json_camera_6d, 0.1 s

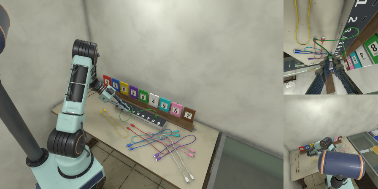R -104 93 1071, 75 63 20, 30 -59 75, 11. Base. Camera 865, 3 -78 -62
{"arm": {"position": [-0.104, 0.093, 1.071], "rotation": [-0.590, 0.501, 0.634, 0.299, -0.594, 0.747], "gripper": 0.011}, "base": [0.000, 0.000, 0.000]}

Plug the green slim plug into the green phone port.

{"arm": {"position": [-0.103, 0.099, 1.079], "rotation": [-0.512, 0.493, 0.703, 0.436, -0.556, 0.707], "gripper": 0.000}, "base": [0.000, 0.000, 0.000]}
